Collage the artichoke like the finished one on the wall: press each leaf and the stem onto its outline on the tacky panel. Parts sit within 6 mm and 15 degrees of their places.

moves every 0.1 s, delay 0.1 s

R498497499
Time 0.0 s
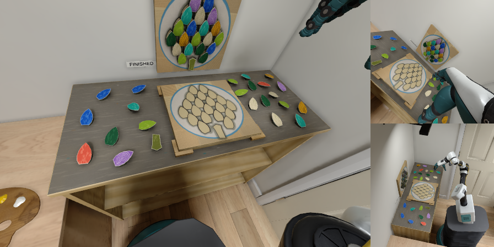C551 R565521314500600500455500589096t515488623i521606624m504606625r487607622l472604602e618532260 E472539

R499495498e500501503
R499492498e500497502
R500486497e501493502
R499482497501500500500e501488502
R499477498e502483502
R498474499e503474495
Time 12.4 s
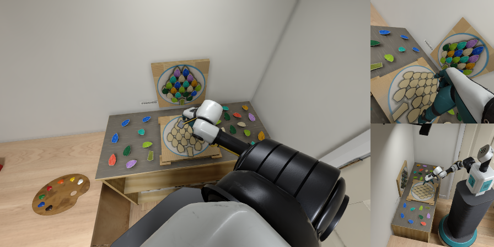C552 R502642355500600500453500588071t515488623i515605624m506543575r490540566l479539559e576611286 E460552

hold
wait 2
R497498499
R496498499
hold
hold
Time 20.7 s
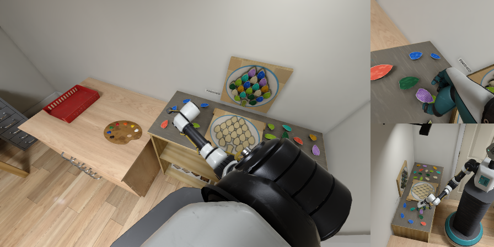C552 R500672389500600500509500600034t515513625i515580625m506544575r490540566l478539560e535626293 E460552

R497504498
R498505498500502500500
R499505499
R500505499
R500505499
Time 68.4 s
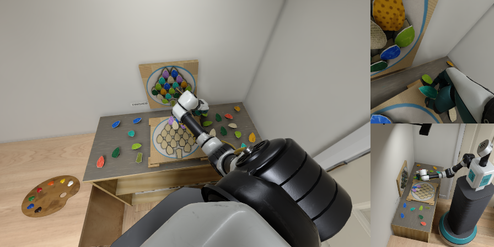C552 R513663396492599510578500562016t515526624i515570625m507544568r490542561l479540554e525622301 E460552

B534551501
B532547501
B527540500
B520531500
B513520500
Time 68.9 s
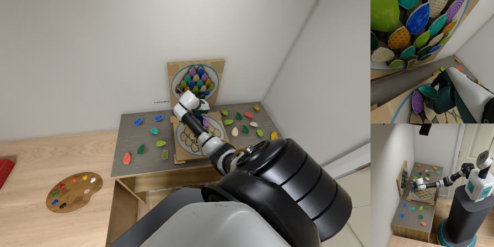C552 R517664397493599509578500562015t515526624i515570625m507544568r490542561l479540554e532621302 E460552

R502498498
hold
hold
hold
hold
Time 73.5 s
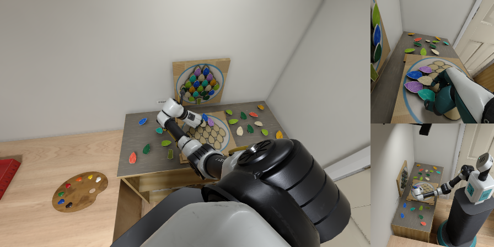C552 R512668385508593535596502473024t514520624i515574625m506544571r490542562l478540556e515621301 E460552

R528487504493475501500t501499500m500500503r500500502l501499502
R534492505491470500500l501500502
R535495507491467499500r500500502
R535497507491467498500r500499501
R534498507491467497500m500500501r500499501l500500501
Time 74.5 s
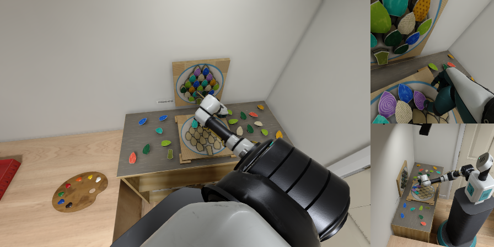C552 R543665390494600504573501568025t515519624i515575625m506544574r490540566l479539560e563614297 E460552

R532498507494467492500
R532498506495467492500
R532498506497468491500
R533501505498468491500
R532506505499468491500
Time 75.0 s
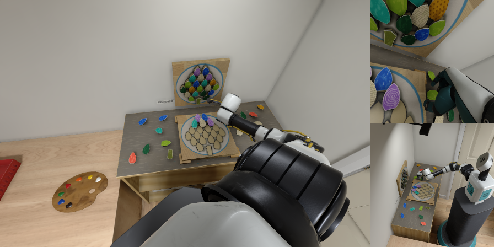C552 R560666393509600497526500597025t515519624i515575625m506544574r490540566l479539560e583597299 E460552

R528513505499472492500
R523518503500477493500
R514518502500485496500
R506515500501492498500
R501508500
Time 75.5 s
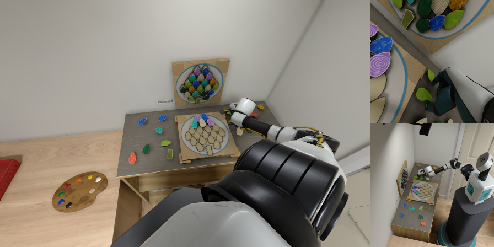C552 R570673395518598501492500600025t515519624i515575625m506544574r490540566l479539560e585595298 E460552

hold
hold
hold
R498507499500499500500t500497500i500502500
R498515499
R498518498
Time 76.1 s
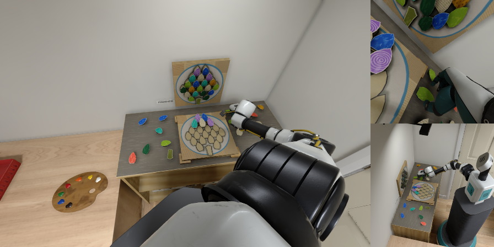C552 R570676395519598502491500600027t515518624i515576625m506544574r490540566l479539560e582600297 E460552

R499514499
R499507499500500499500
R499502499
hold
hold
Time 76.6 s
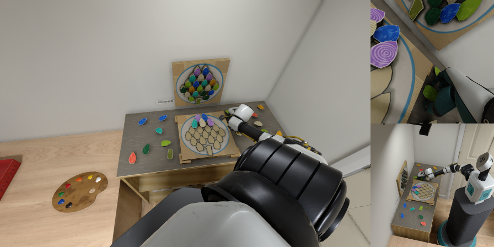C552 R570682395519598502491500600029t515516624i515577625m506544574r490540566l479539560e579603296 E460552

Rt500505500i500496500
hold
Ri500496500
Rt500503500i500496500
Rt500503500i500496500
Ri500496500
Rt500503500i500496500
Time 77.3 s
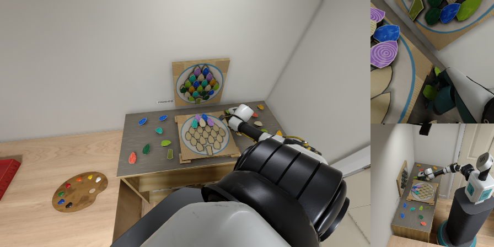C552 R570682395519598502491500600021t515522624i515572625m507544574r490540566l479539560e579603296 E460552

Rt500502500m500500499l500500499
Rt500503499i501496499m500500497r500500497l500500498
Rt500505499i501494499l501500497
R499494499m500500497r500500497
R499484500m500500497r500500497l501501498
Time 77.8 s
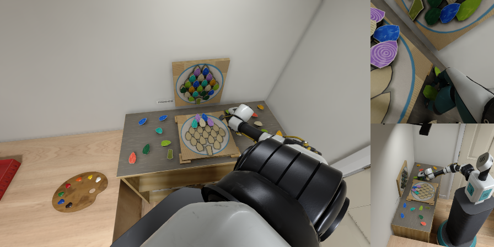C552 R570681395519598502491500600018t515523624i515570625m507544571r491540563l479539557e579603296 E460552

R496472499500497500500m500500497l500501498
R490462496500493500500m500500497r499501498
R477462491500485500500l500501499
R461470486499476500500
R450483483499469500500
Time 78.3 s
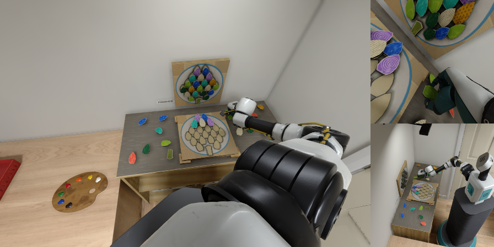C552 R562667393519598505473500596018t515523624i515569625m507544568r490541561l479540555e590585300 E460552

R445491481499465500500
R445496481500464501500
R444498481500464501500
R445499481500464500500
R445499481500464500500
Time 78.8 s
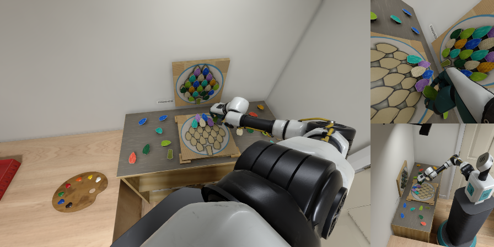C552 R536665384513598515424500565017t515524624i515568625m507544567r490541560l479541555e589588300 E460552

R445499482500463500500
R445500482500463500500
R448502483500465500500
R454505485500470500500t501504500r500501499l500500499
R466507489499478500500
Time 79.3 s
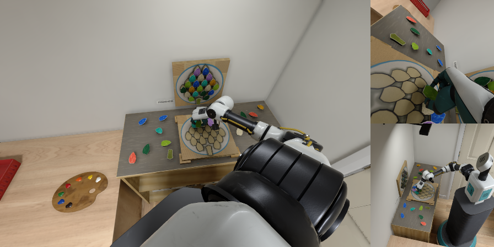C552 R511666376503598519401500513016t515524624i515568625m507544567r490541560l479541555e576603300 E460552

R480507493499487500500
R492504497500494500500
R498501498
hold
hold
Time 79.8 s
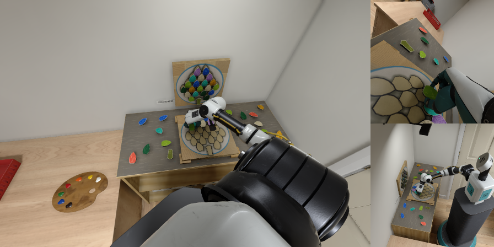C552 R505669374500598519400500501016t516525624i515568625m507544567r490542560l478541554e570608300 E460552

hold
R500507500
R500514501
R500518501
R499514500
R499508499
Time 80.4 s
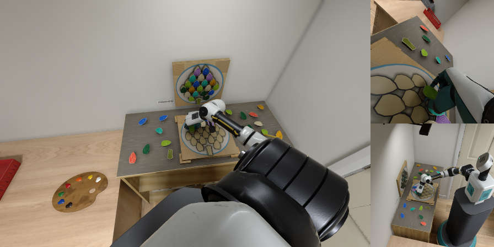C552 R506674375500598519400500501016t516525624i515568625m507544567r490542560l478541554e567611299 E460552

hold
hold
hold
Rt500502500i500498500
Rt500499500i500501500
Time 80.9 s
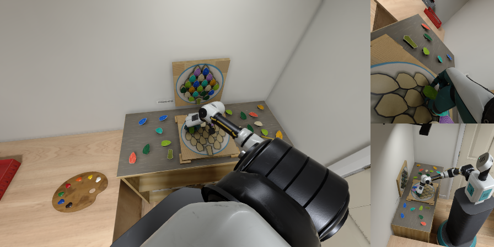C552 R506676375500598519400500501016t516525624i515568625m507544567r490542560l478541554e566612299 E460552

Rt500498500i500502500
Rt500496500i500504500
Rt500495500i500505500
Rm500500501r500500501l500500501
Rt500497500m500500504r500499503l500499502
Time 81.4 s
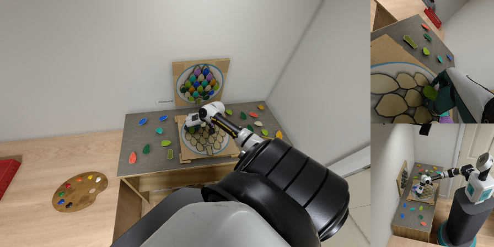C552 R506676375500598519400500501023t516521624i515573625m507544567r490542560l478541554e566612299 E460552

Ri500501500m500500505r500498503l501498503
R499497500i500501500m500500505r500498503l501499504
R499496500r500500502l501499502
R499493500r500500502l500500502
R500488499r500500502
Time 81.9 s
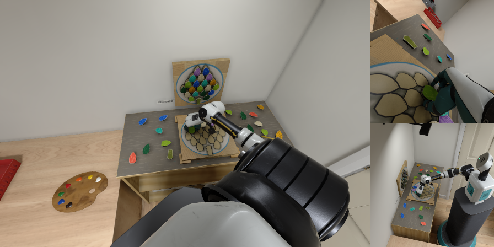C552 R506675375500598519400500501025t516519624i515575625m507544574r490540564l479539558e567612299 E460552

R496482501500502500500r500500502
R488477506499507500500
R474477514497514500500
R459482524495523500500
R447489531494530501500
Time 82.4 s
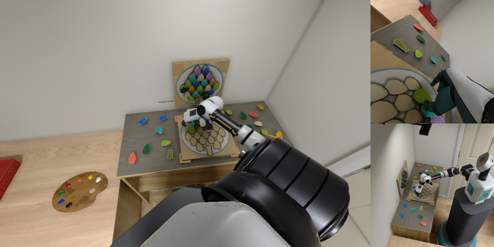C552 R500667379502599516401500514025t516519624i515575625m507544574r490540566l478539559e559614302 E460552

R440494535493534501500
R438499536493536502500
R438503537494536502500
R443509533495533503500
R451515527497528503500
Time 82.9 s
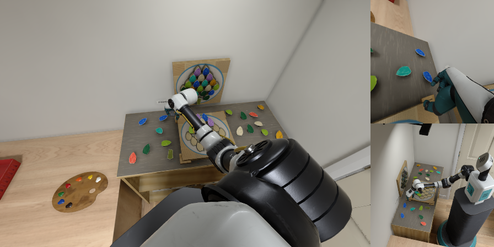C552 R472666395504600502424502565025t516519624i515575625m507544574r490540566l478539559e518617308 E460552

R464519519498521502500
R479518511499513501500
R492512504
R498506500501502500500
hold
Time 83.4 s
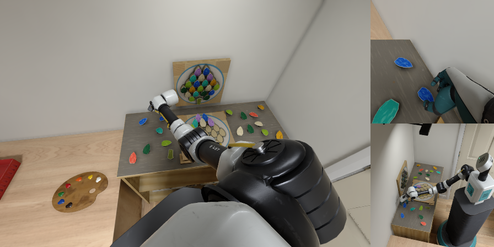C552 R460674402502600497442503582025t516519624i515575625m507544574r490540566l478539559e504611312 E460552

hold
hold
R500507498500496500500t500497500i500502500
R500515497500492500500
R501518498
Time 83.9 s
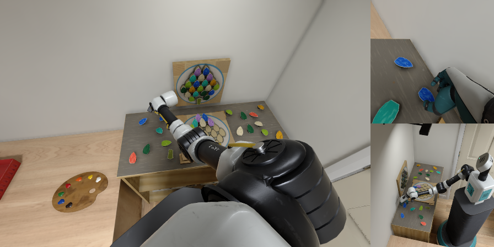C552 R460676402502600498440503580027t515517624i515576625m507544574r490540566l478539559e504610313 E460552

R500514499
R500507499
hold
R500500497
hold
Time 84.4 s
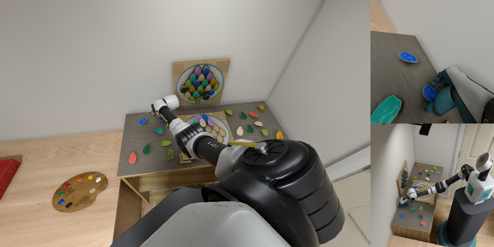C552 R460681402502600498437502578029t515516624i515577625m507544574r490540566l478539559e502608314 E460552

Ri500501500
Rt500506500i500496500
hold
hold
Rt499504500i500496500
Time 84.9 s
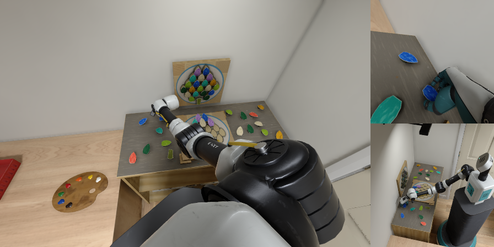C552 R459681403501600498437502578023t516521624i515575625m507544574r490540566l478539559e502608314 E460552

Rt499504500i500495500
hold
Ri500495500
Rt501502499i501496499
Rt501504499i501495499m500500498r500501498l501501498
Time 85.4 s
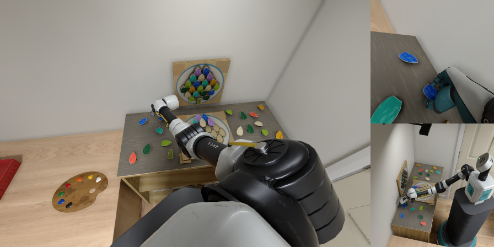C552 R459681403501600498437502578019t515524624i514573625m507544574r490540566l478539559e502608314 E460552

Rt501505499i501494499m500500497r500500497
R501494498m500500497r500500497l501500497
R501485498m500500497r500500497l500500498
R504472498500498500500m500500497l500500498
R510462495500494500500r500501498l500501498
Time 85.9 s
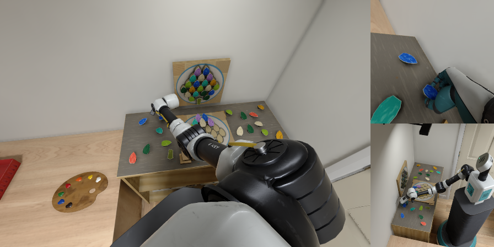C552 R460677402502600498437503577018t515525624i515572625m507544569r490540562l479540556e504610313 E460552

R521461489500487500500m500500498r500501498
R534470484500479500500
R544482479500473500500
R549491477499469500500
R550496476499468500500
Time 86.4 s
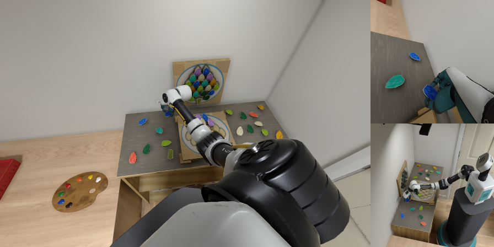C552 R476665395502600499414503551017t515525624i515571625m507544567r490541560l479540554e526616311 E460552

R550498477499468500500
R550498477499468500500
R551498477500468500500
R552499476500468501500
R551501477499469501500
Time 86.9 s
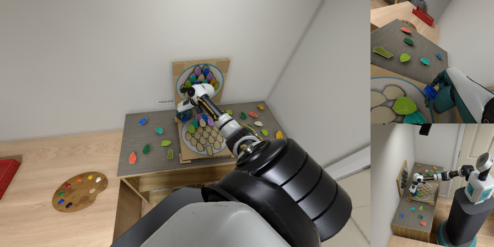C552 R500665384503600501400503501016t515526624i515571625m507544567r490541560l479540554e551610312 E460552

R548502479499471500500
R542505481499474500500
R531507485499481500500
R517506492500489500500
R507504496500495500500
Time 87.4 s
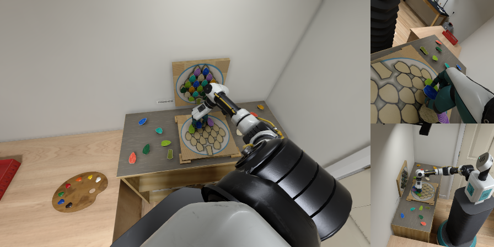C552 R517668376502600501407503464016t515526624i515571625m507544567r490541560l479540554e560605313 E460552

hold
hold
hold
R501506499500501499500t500504500
R501514498
R500517498
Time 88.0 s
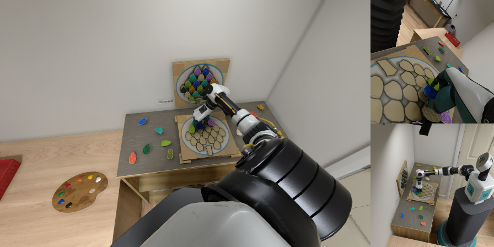C552 R518671376503600501407503463016t515526624i515570625m507544567r490541560l479540554e559606313 E460552

R500514499t500504499i500496500
R500507500
R499502499t500504499i501495499
R500499499500500500500
hold
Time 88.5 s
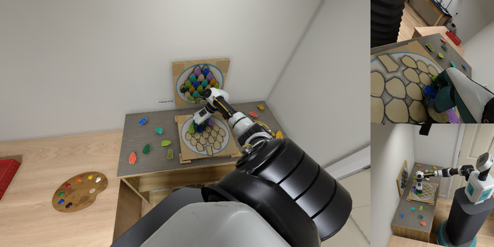C552 R518676376503600501407503463015t515527624i515570625m507544567r490541560l479540554e556607313 E460552

hold
hold
Rt500502500i500498500
R500497498t501500500i500501500
R500494498t500498500i500502500
R500491497t500496500i500504500
